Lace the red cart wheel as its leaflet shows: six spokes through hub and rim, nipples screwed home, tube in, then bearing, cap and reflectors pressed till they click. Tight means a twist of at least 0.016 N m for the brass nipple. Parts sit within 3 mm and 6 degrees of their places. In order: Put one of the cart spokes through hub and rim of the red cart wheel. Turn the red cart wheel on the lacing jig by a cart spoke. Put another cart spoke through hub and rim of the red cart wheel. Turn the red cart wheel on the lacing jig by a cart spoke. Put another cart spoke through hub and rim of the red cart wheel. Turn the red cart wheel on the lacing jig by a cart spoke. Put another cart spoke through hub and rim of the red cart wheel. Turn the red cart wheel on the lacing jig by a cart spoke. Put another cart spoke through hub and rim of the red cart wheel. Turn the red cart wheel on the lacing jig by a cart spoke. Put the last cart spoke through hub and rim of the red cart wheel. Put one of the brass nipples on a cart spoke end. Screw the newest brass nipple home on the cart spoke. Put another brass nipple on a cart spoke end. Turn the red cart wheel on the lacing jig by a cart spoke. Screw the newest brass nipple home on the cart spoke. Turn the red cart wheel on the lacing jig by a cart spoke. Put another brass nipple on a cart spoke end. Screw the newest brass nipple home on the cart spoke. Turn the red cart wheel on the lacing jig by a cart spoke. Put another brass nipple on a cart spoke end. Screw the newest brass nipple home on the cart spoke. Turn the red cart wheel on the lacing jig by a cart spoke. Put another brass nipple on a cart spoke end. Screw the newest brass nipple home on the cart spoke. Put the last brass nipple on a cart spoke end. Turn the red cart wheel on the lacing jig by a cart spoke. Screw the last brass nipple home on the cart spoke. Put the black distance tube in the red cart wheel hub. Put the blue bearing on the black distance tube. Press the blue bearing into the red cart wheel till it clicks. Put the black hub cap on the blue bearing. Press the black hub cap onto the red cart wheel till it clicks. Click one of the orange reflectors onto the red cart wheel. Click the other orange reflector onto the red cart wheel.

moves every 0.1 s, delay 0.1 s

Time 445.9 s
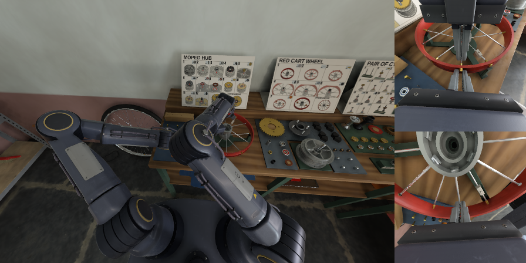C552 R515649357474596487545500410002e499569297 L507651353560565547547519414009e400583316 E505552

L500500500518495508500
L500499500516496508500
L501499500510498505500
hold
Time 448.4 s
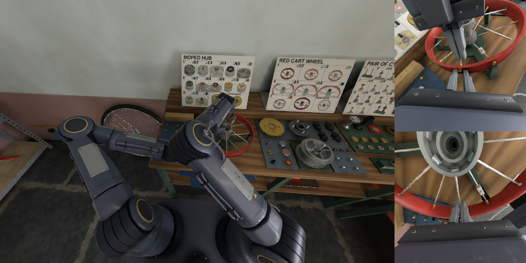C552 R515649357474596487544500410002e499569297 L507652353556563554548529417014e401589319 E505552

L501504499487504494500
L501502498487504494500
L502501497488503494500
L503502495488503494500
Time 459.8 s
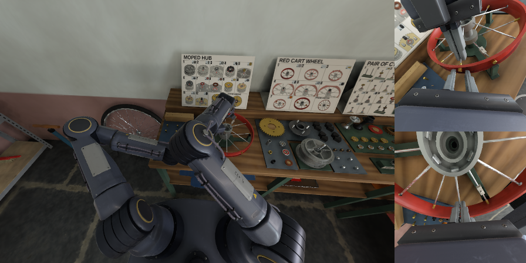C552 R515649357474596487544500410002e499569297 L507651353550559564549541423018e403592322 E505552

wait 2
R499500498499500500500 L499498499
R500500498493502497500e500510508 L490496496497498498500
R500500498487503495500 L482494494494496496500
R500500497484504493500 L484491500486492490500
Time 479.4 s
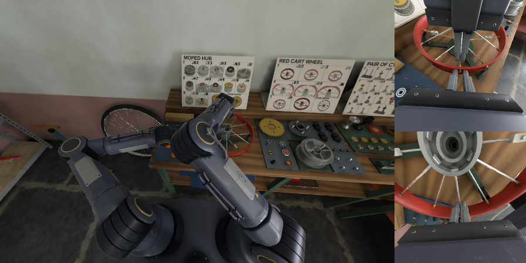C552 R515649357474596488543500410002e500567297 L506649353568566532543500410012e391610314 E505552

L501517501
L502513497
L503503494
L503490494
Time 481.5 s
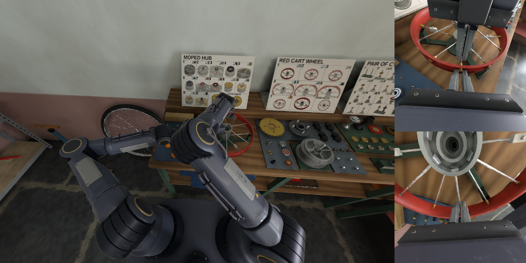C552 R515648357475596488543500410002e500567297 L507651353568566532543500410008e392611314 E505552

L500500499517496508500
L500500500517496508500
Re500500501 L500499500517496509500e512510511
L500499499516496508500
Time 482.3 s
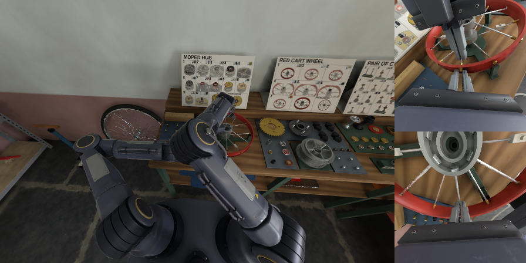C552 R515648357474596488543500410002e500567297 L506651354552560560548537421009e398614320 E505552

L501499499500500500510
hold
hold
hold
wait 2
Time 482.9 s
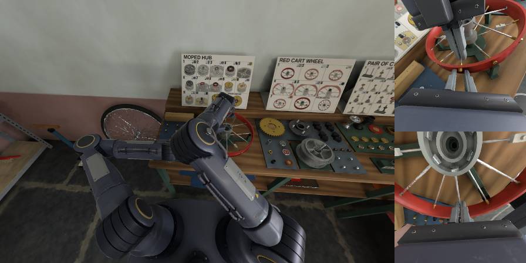C552 R515648357474596488543500410002e500567297 L507651354553560560548537421019e398614320 E505552

hold
hold
R499500498498501500500 L498499498
R499500498493502497500 L489496495497498498500
R499500497487504494500 L480493494493495495500
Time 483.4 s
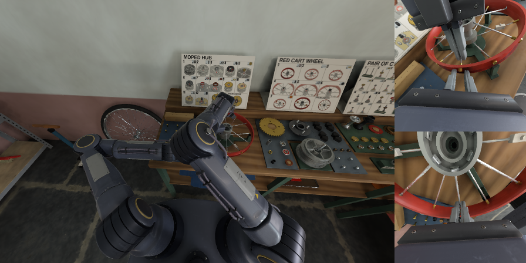C552 R515648357477596484542495409002e500568298 L504650353553561560550535421019e396614318 E505552

R499499497483504493500 L480490499485490489500
R499499497483504493500 L483488506477486484500
R499500497490503496500 L486487509473484482500
R499500498497501499515 L487486508473483482500
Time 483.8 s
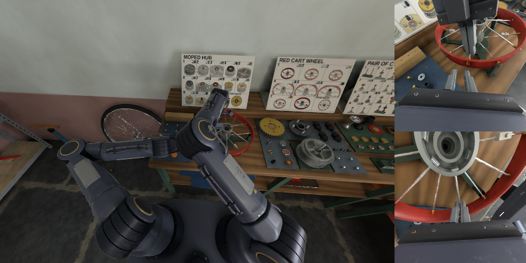C552 R516648357485593466535473411002e502574305 L497646354555565552566505425019e388611309 E505552

R499500498499500501514 L487485509473483482500e491506488
L486486509473483482500e493511489
L487487509474483482500
R502497500500501500500 L487487509473483482500
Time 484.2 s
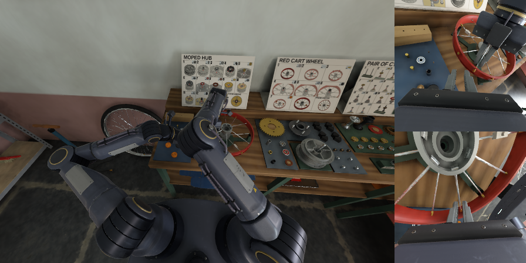C552 R515649357484592464536472411016e503575305 L491641358561568540577459451019e384615304 E505552

R505482508501503500500e505498503 L487488510473483483500
R507468516502507500500 L487491510473483485500e498507496
R507471522505516500500 L487494511471482487500e500505500
R506482526508525499500 L488496511470482489500e502502503
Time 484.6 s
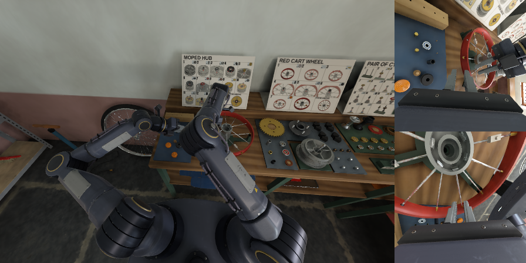C552 R517638363480593470524475406016e507572307 L484636364570566528568427502019e383617302 E505552

R505489527510530499500 L488499511469482490500e503499504
R504492526510531499500 L487502511470483492500e503498505
R504494526510532499500 L487506512469483493500e504499506
R504495525510531499500 L488506513469483494500e506498509
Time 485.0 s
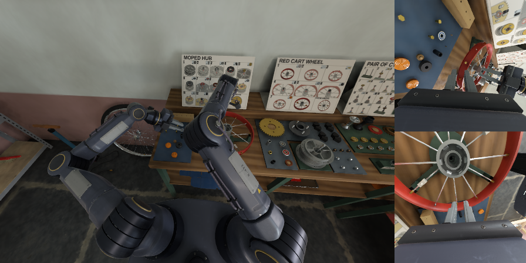C552 R519635374474596491484487402016e507570306 L479636368573567517554430547019e384616304 E505552

R504499524510530499500 L488506513468483495500e506497509
R504508522508527499500 L487508512468484495500e507500510
R501516515505516500500 L487507512468484494500e508500511
R499523506503506500500 L488508513468484494500e508502510
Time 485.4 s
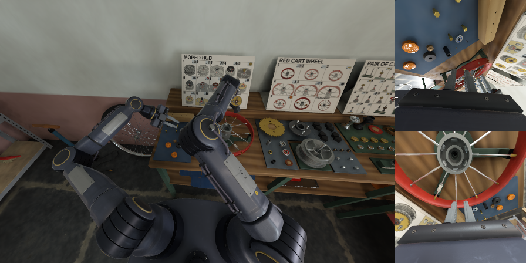C552 R520638385476596515445499417016e503573304 L472640375577564502528464589019e387616308 E505552

R499516501 L491512512470484495500e508506509
R500505499 L495518510474486496500
R501500499500500500500 L502525505483491497500
L508527501
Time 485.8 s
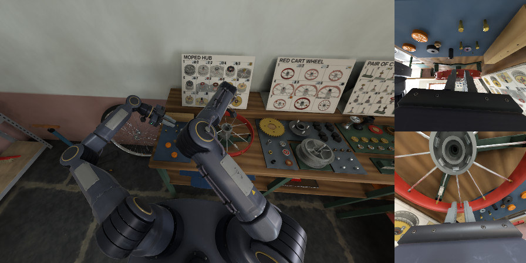C552 R519643385477596516444500417016e502575305 L469647379581558494509498600019e390620311 E505552

L507517499499499500500
L503505499
hold
hold
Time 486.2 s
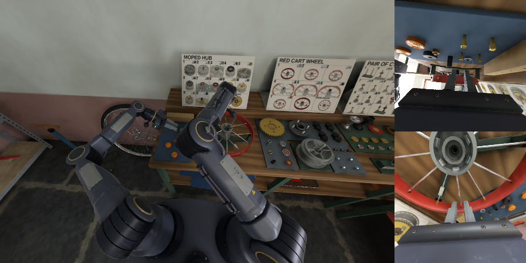C552 R519643385477596516443500418016e502575305 L472653380582557494507500600019e391622312 E505552

R499505500 L500508499e501508499
R498511500 L500517498e502514499
R497513501500499500500 L501517498
R498512501 L501513499
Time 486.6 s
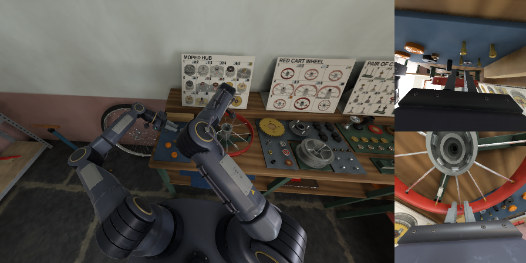C552 R518646385477596516444500417016e502577305 L471658379582557494507500600019e391626311 E505552

R499507500 L501507499
R500502499
hold
R501499499500500500484 L501499499500500500481
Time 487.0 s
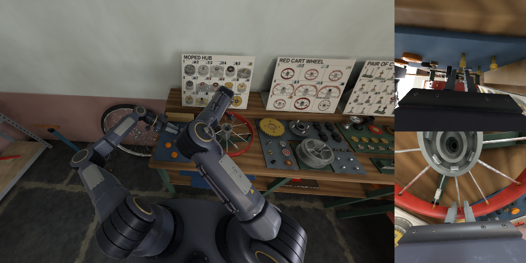C552 R518649386477596516444500417016e501578306 L471661379582557494507500600019e391627311 E505552

hold
hold
hold
hold
hold
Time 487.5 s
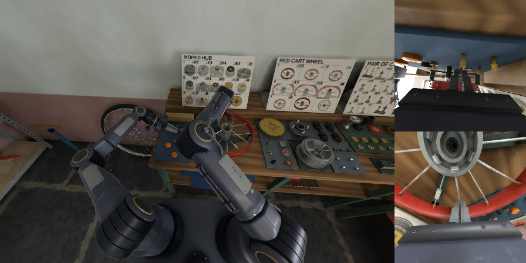C552 R518649386477596516444500417002e501578306 L471661379582557494507500600008e392627311 E505552

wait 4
R496499492500492500500 L500490499
R492499486500485500500 L500479499502501500500
R490499482500483500500 L501466498511507501500e498485501
R490499481499482500500 L502456496520513500500e498484501
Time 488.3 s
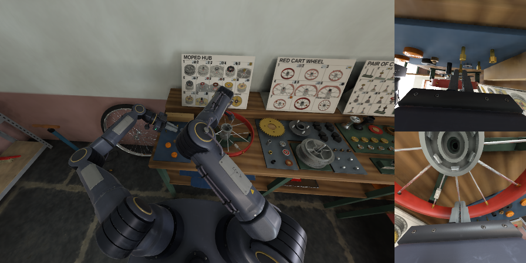C552 R516649383475596513456501410002e500576304 L471655379582557494509497600008e391622311 E505552

R492499481499481501500 L505460492526517500500e497490498
R493499480499481501500 L508469487530519500500e496496496
R494500479499482501500 L511481482530519500500e494503492
R496500479499482500500 L513489479530519500500e495508492
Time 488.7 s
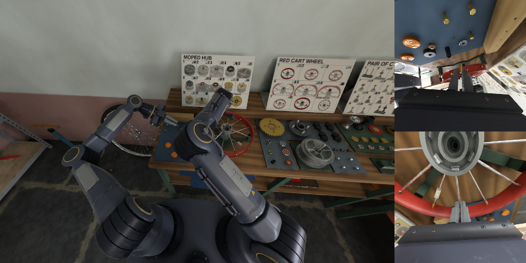C552 R513648376473596506481501402002e500573301 L473640376580560497533459585008e388619309 E505552

R497500478499481500500 L514494478531520500500e496512492
R498500478499481500500 L514497478531521500500e497513493
R500500479499482501500 L514499479530520500500e498514494
R501500478499481501500 L514501479531520501500e499515494
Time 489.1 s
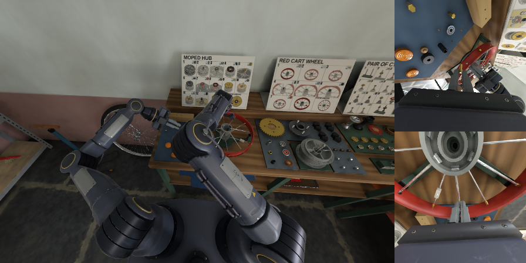C552 R513649368473596499507501400002e499571299 L479638366580560501554428544008e387625306 E505552

R502500478499481500500 L513503480531521502500e500516495
R504500478499481500500 L513505480530521502500e501514496
R506500479499482500500 L514508481530521503500e503517497
R507500481499483500500 L513509482529521503500
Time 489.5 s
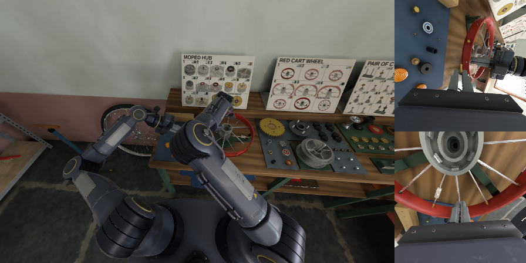C552 R514648360474596492534501406002e499568297 L485640358579561505561422490008e387632303 E505552

R505500487499489500500 L513511483529521504500
L512512483530520504500
R500499498498500501500 L513512483531521504500e503516495
R499498500498502501500e500504504 L513512484529520504500e505517497
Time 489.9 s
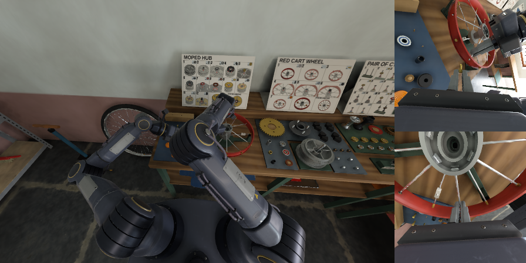C552 R516648357475596487545500411002e500567297 L491646350577563509552446434008e388638302 E505552

R499499500 L516514490525518504500e507516501
L517515496520514503500
L517512501512509502500
L514507504506504500500
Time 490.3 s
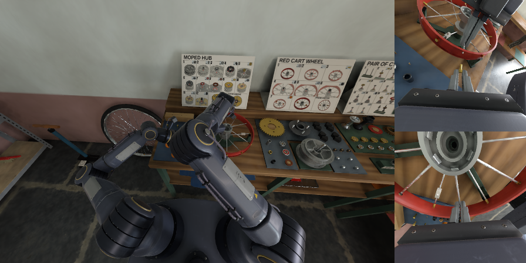C552 R515648357474596487543500410002e500568297 L498652348576563511537471412008e391643303 E505552

L512502505
L509499503501500500500
L505498501
hold
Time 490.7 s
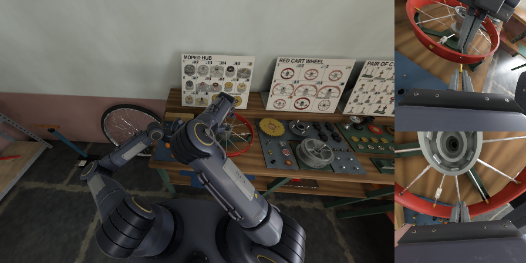C552 R515648357474596487543500410002e499568297 L501653350577563512536473411008e393643306 E505552

hold
hold
L504499500
R500500498 L507499501500499500500
L507499501
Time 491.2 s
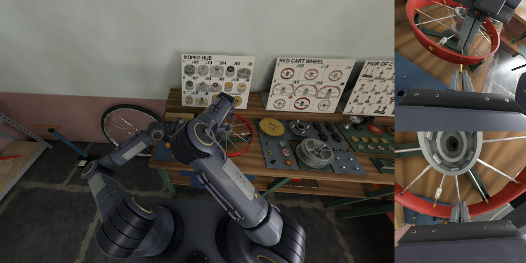C552 R515648357474596487544500410002e499568297 L503652351577563512536473411008e394642307 E505552

L506498501
R500500498500500500500 L505498501
L504498500
L504498500
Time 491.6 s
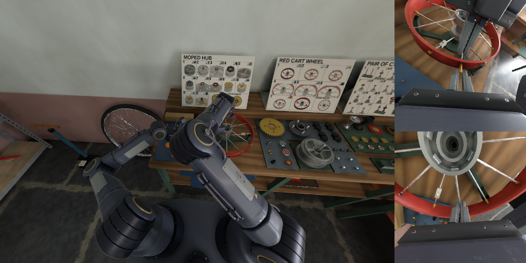C552 R515648357475596487544500410002e499568297 L505652351577563512537473411008e395642309 E505552

L504498501
L504498501
L505498501e505502504
L505499501
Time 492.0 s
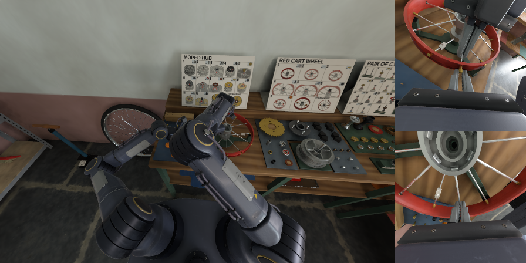C552 R515648357475596487544500410002e499568297 L506651352577563512537473411008e397642311 E505552

L504499501
L503499500
L503499500
L502499500
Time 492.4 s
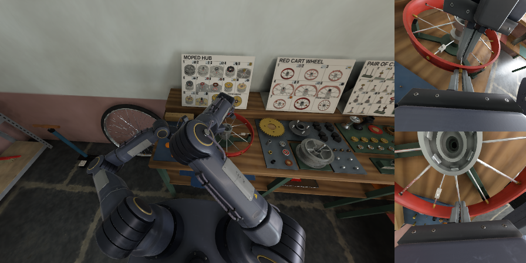C552 R515648357475596487544500410002e499568297 L507651353577563512537473411008e398642312 E505552

hold
hold
L501499499500500500514
L501499498501500501505
L501499498507498503500
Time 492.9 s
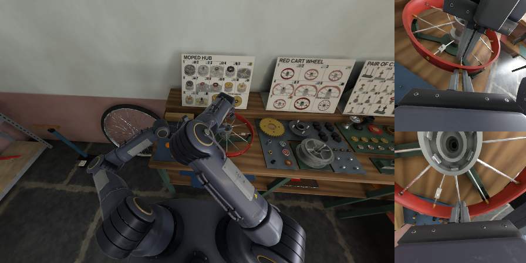C552 R515648357475596487544500410002e499568297 L507651352576564512537474411016e398641312 E505552

L500500499513496506500
L501504498516496508500e498493502
L503506497516496508500
L502495497510497504500
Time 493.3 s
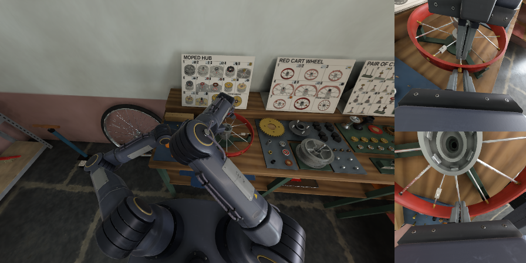C552 R515648357475596487544499410002e499568297 L507653352567566532544499410014e397638313 E505552

L501484497
L499485501
L498495504
R499500499 L499509504
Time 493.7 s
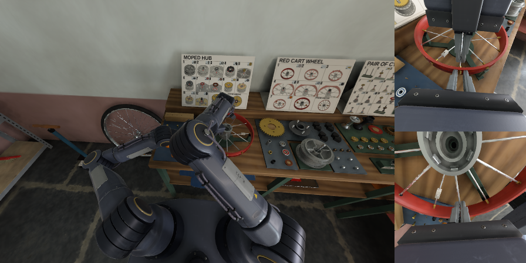C552 R515648357475596487544499410002e499568297 L507649353567566533544500410014e396634314 E505552

L501517500e501514495
L503513497e502512497
L503503494e502504500
L502490494e501495503
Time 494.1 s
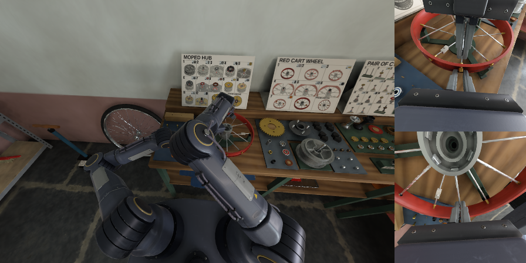C552 R515648357475596487544499410002e499568297 L507653352567566533544500410014e396638313 E505552

L500482497e501489505
L499485501
L498495504
L499509503
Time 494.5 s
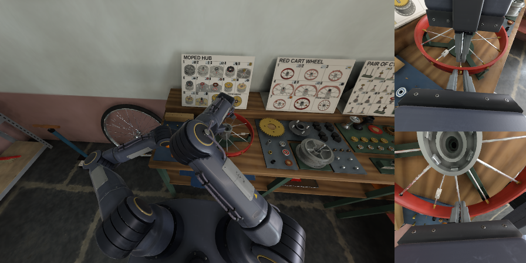C552 R515649357475596487544499410002e499568297 L506649353567566533544500410013e396635314 E505552

L501517500
L503513497
L504502494
L502490494e503497504
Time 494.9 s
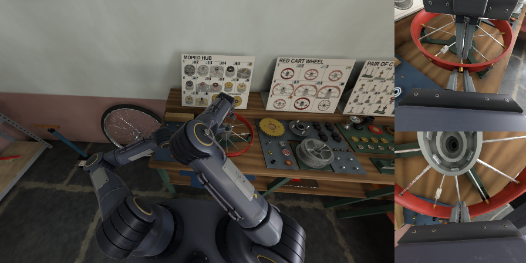C552 R515648357475596487544499410002e499568297 L507653352567566533544500410014e396638313 E505552

L500482497e501492505
L499485500
L498495504
L499508504
